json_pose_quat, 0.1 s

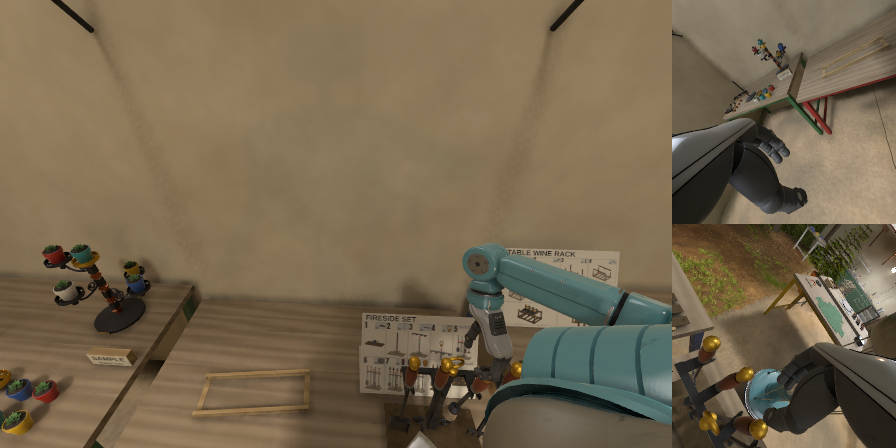R 148 -515 1143, 21 -1 -98, -86 47 -19, 38, tips 15 20 124, 21 73 125, 4 74 125. L 95 420 983, 0 0 -100, -100 0 0, 49, tips 15 -15 124, 21 -79 126, 4 -79 125. Base. Head -41 33. Camera 79 -58 1705, 64 -55 -54, -65 -76 0
{"right": {"position": [0.148, -0.515, 1.143], "rotation": [0.088, -0.510, 0.854, -0.059], "gripper": 0.038, "thumb": [0.015, 0.020, 0.124], "index": [0.021, 0.073, 0.125], "middle": [0.004, 0.074, 0.125]}, "left": {"position": [0.095, 0.420, 0.983], "rotation": [0.001, 0.708, -0.706, 0.002], "gripper": 0.049, "thumb": [0.015, -0.015, 0.124], "index": [0.021, -0.079, 0.126], "middle": [0.004, -0.079, 0.125]}, "base": [0.000, 0.000, 0.000], "head": [-0.707, 0.568]}

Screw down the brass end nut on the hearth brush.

{"right": {"position": [0.124, -0.536, 1.149], "rotation": [0.059, -0.479, 0.872, -0.076], "thumb": [0.015, 0.021, 0.124]}, "left": {"thumb": [0.015, -0.014, 0.124]}, "head": [-0.706, 0.568]}
